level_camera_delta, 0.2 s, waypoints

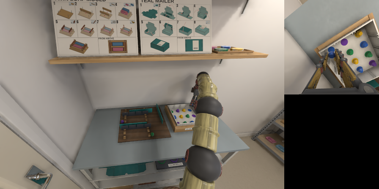R 478 598 725, -1 100 0, -40 -1 -92, 26. Base. Camera 707, 0 56 83, 100 0 0

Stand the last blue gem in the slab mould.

R500520501500500500492 B500500500
